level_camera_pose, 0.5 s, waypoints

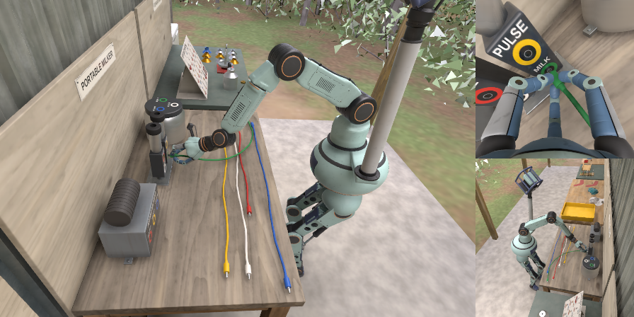R -207 722 897, -81 55 21, 59 72 36, 12, tips 0 -10 144, 14 8 146, -14 8 146. Base. Camera 1607, 5 63 78, 100 -8 0
R448680474419555521559572536012t500500500i500500500m500500500 B500500500

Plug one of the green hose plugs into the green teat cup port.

R447680474419555521559573536000t500501499i477494487m524495487
